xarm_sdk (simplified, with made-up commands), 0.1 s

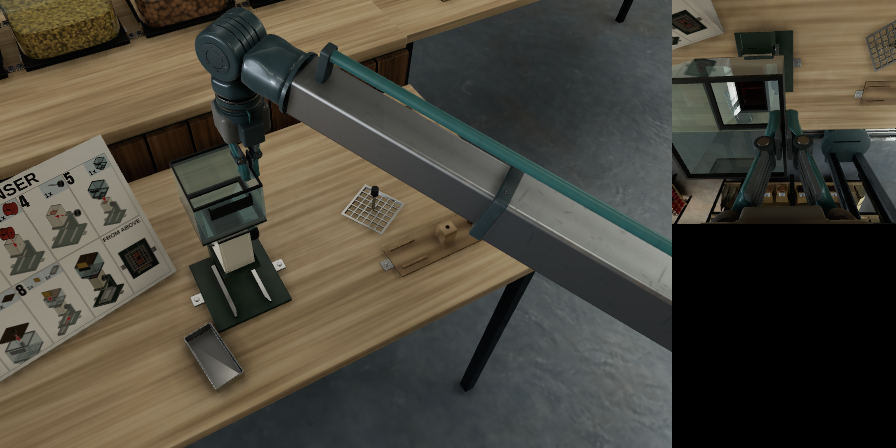R 868 503 1082, 0 2 -100, -1 -100 -2, 2. Base. Camera 263 692 1750, 53 -30 -79, -49 -87 1
arm.set_servo_cartesian([868.2, 503.5, 1081.5, -178.9, 0.1, -0.7])
arm.set_gripper_position(20)
base.move(0.0, 0.0, 0.0)

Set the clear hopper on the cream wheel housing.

arm.set_servo_cartesian([868.4, 503.4, 1079.6, -179.3, 0.1, -0.7])
arm.set_gripper_position(161)
base.move(0.0, -0.2, 0.0)
